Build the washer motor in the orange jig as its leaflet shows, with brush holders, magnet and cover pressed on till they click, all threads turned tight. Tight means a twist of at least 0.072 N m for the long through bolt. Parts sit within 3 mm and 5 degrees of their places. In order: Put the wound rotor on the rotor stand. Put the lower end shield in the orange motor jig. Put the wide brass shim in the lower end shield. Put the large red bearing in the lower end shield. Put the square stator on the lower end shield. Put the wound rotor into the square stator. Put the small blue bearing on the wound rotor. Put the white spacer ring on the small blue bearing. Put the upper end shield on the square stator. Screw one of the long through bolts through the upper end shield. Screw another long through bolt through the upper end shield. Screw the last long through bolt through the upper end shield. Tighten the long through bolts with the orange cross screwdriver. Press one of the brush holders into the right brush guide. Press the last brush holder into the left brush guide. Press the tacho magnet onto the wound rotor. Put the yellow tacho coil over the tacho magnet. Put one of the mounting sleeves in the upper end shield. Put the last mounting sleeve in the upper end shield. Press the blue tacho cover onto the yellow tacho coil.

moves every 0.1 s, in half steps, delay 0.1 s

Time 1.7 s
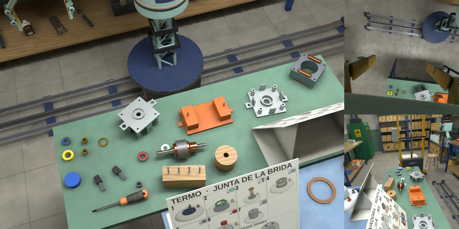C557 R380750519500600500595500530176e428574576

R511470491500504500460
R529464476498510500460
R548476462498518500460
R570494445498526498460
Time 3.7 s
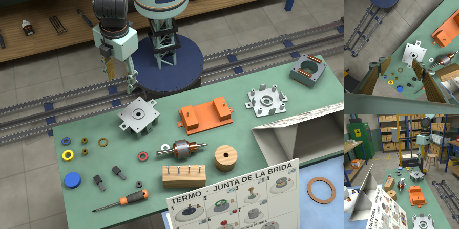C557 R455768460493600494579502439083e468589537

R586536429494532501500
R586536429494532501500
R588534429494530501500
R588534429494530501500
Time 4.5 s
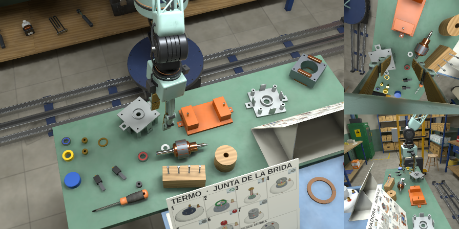C557 R491783431486599496542502409083e494610516

R579532436494528501500
R570528443494524501500
R555524455496518500500
R536516467496512500500
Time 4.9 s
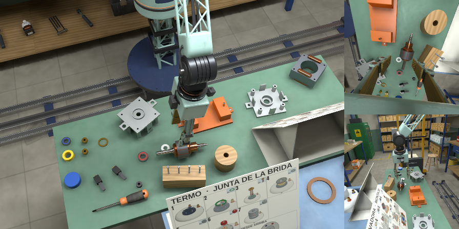C557 R507789419484599497524502403083e505624508

R522510479496508500500
R511504491496504499500
hold
hold
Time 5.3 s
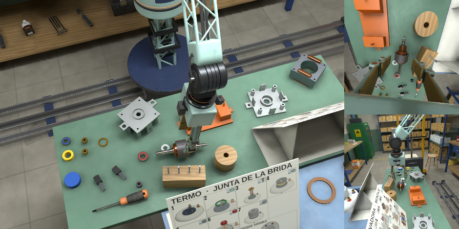C557 R511791416483598497518501402083e509629505

hold
R496516500
R492534501
R490554501
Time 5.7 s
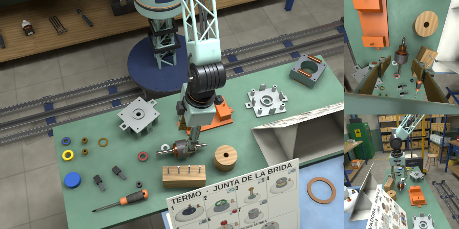C557 R510792416483599497519500402083e509629505

R490562499
R488564499
R490558497
R492544501
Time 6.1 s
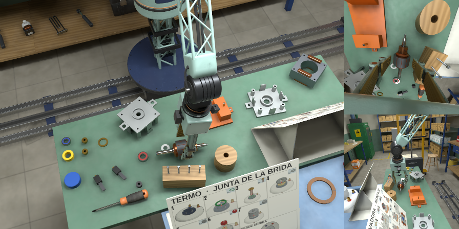C557 R508805416483599497519501402083e508637501

R496528499
R496514500
hold
hold
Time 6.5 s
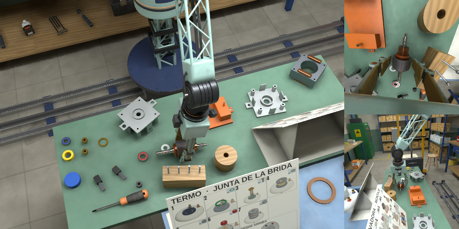C557 R507810416483599497519500402083e508641499

hold
R500500500500500500474
hold
hold
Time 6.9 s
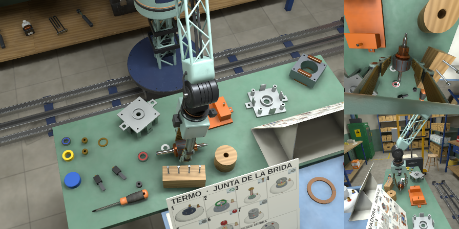C557 R507810416483599497519500402075e508641499

hold
R500498500
R500484500
R502468500
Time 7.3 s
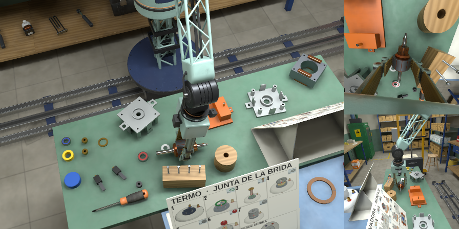C557 R507810416483599497519500402068e508641499

R508444497501502492500
R516430496502506482500
R521424493505508471500
R525434491506510465500
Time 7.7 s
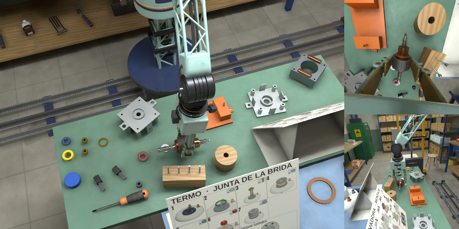C557 R510799415494600499516500401068e503634502

R527446491504510463500
R527456489504512463500
R529460490501512462500
R529462488501512462500
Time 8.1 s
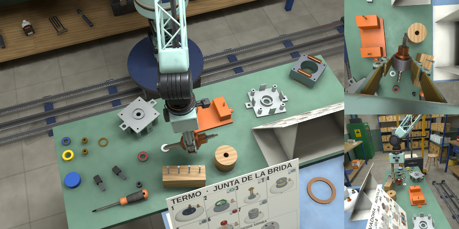C557 R515792414516599502509500400068e496632502

R527466491501510462500
R527466491501510462500
R527466491499512462500
R529466490499512460500
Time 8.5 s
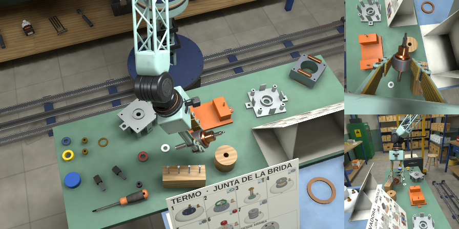C557 R522786412545589500501500400068e484633501

R527466491497512460500
R527468491499510460500
R527466491497510462500
R527466489497512462500
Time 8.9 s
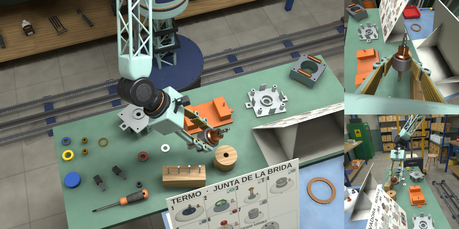C557 R528782410565576496494500400068e478635500

R527468491495512462500
R525468493495510460500
R527468493495510460500
R529470490495510460500
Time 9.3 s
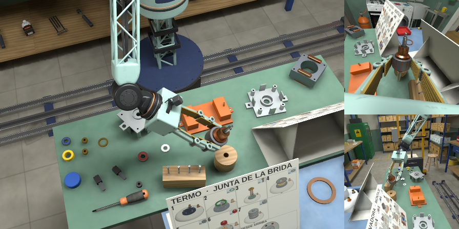C557 R534777408581557488486499401068e472640498

R529474490493510463500
R525476491491510463500
R523484493492508465500
R521492493492508469500
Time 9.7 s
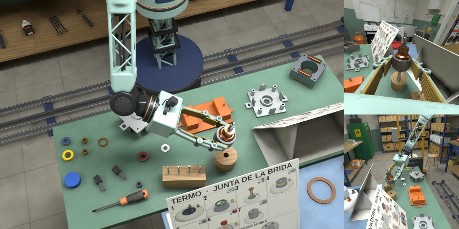C557 R540773407592534479478499403068e469648494

R517506494495506476500
R512516497496504482500
R504522500
R500518500
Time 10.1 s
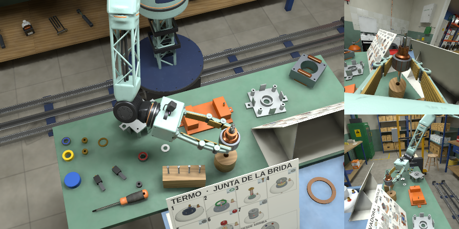C557 R543776406595519475474500403068e469659490

R498506500
hold
hold
hold
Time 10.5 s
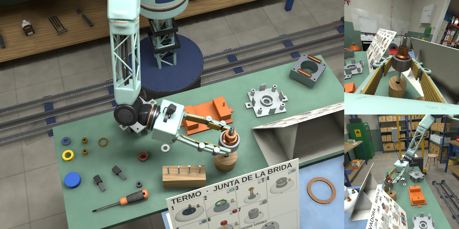C557 R543778405595519474474500403068e469662489

R500496500500500496500
hold
R498498502
R497500504
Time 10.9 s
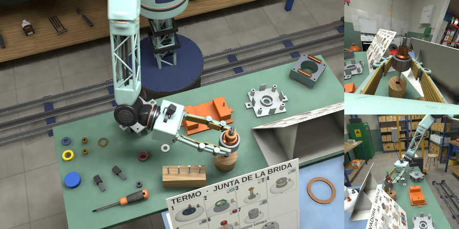C557 R543779405595518474474500403068e469663489

R497504504
R498506502
R498506502
R498508502
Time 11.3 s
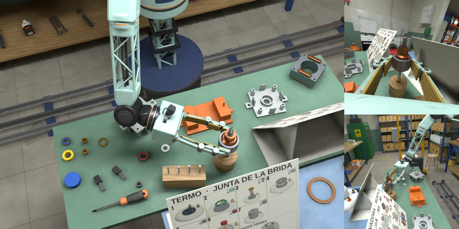C557 R543781406595518475474500403068e468664488

R500508502
R500508500
R498510500
R498504502
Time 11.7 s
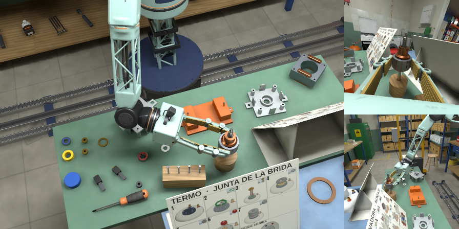C557 R543783406595518475474500403068e468667488

R498504500
R500506500
R498506500
R500506502
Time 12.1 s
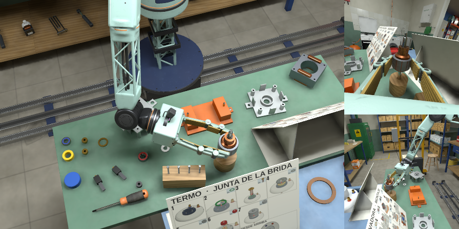C557 R543786406595518475474500403068e468669487

R498506502
R500506500
R498508500
R500506500
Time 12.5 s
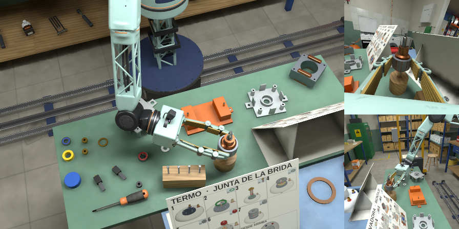C557 R543788406595518474474500403068e468670487

R498506502
R500506502500502498500
R498506502
R500506500
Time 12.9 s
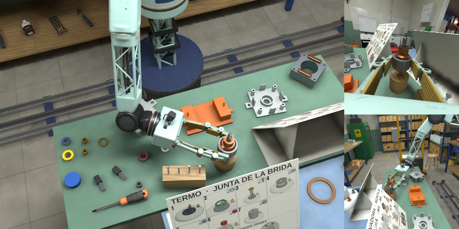C557 R543790406595518474473500404068e468672486

R500506500
R500506500
R498508502
R498506502
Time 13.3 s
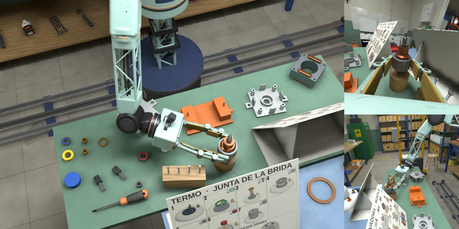C557 R543792406595518474474500404068e468674486

R498506502
R500506500
R500506500
R500506500
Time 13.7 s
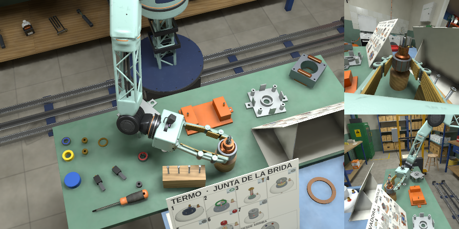C557 R543795406595518474473500404068e468676485

R498502502
hold
hold
R500502500500498500515
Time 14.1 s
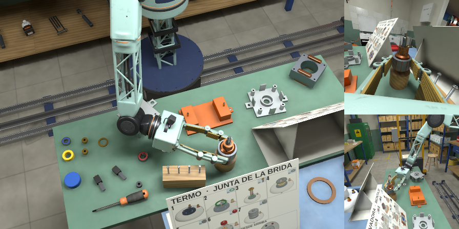C557 R543796406595517474473500404068e468678485

hold
R500502500500500500500
hold
hold
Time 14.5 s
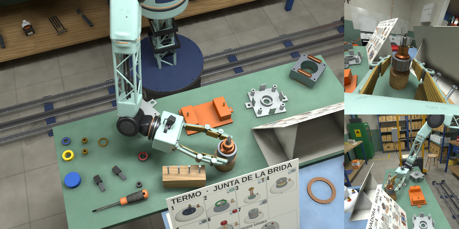C557 R543796406595517474474500403083e468678485

hold
R500490500
R500474500
R500450500
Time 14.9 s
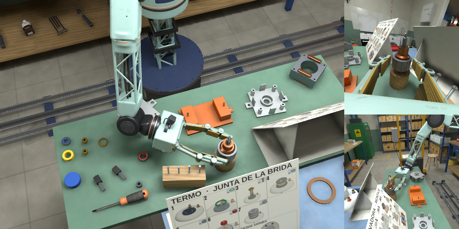C557 R543795406595517474474500404083e468678485

R500424500
R500404504500498502500
R505390505500498504500
R512396513503496508500
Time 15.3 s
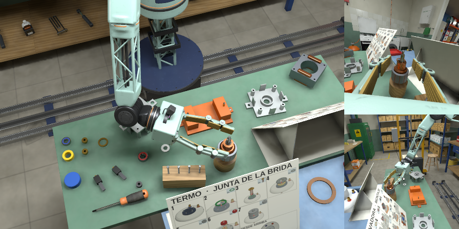C557 R543779406595518473473500404083e468665488

R521410524506492513500
R528434535507490521500
R538458546508488529500
R545484555508486533500
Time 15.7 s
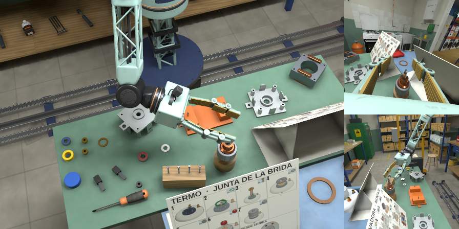C557 R547762412593529477476500403083e472643496

R550504560509484537500
R550520562509484539500
R552528562507484541500
R552536562507484541500
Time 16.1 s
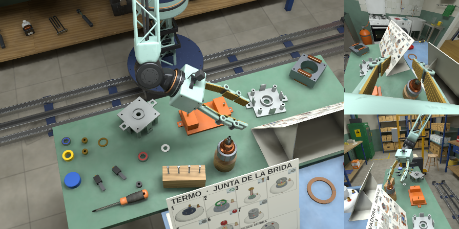C557 R557763424585551488485500401083e483627505

R550536560505484542500
R550536560505486542500
R550536560503486542500
R550536562503486542500
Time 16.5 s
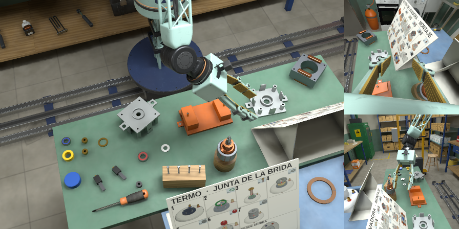C557 R567771437569572497495500400083e498618511

R550538562501486542500
R550538562501486542500
R550538562499486542500
R550536560497486543500
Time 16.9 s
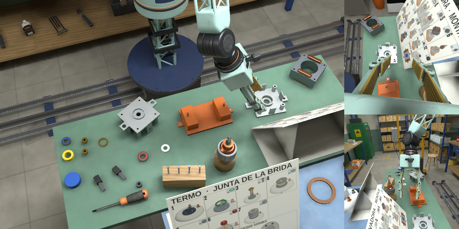C557 R577778450548588502504500400083e515612518

R552536562497486543500
R552536560497486543500
R548536559497488541500
R543532553494488537500
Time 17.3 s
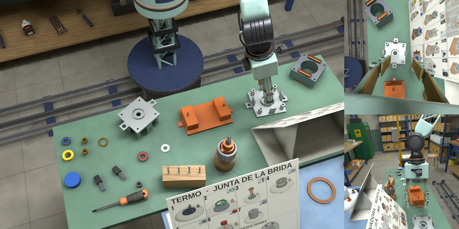C557 R586786462522598504514500401083e535611526

R536526544496490531500
R528520533497492523500
R519514522496496517500
R510508513497498510500
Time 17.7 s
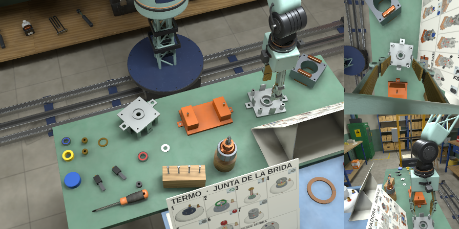C557 R593790470504600501520500402083e550613532

hold
R500502500
hold
hold
hold
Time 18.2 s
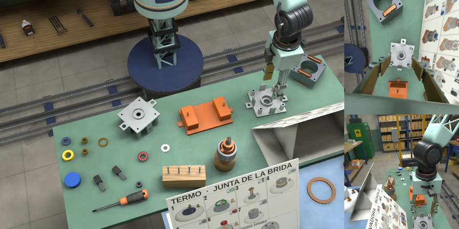C557 R594791471500600500520500402083e554614533

R500508500500500500540
R500518502500500500540
R500524502500500500540
R498522502500500500540
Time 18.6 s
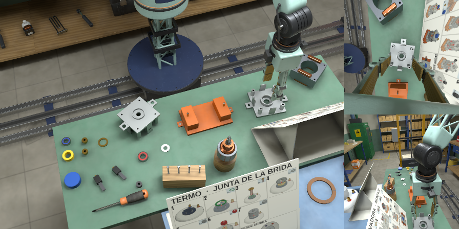C557 R594793471500600500520500402087e554615533

R498520500500500500540
R500522500500500500540
R500522500
R500522500
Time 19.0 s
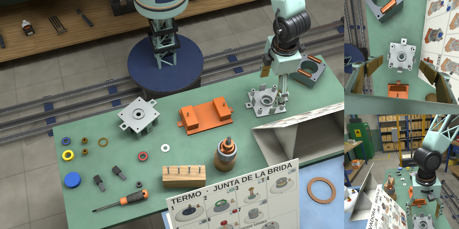C557 R594798472500600501520501402143e556618531

R500526500
R500532500
R500540500
R500546500
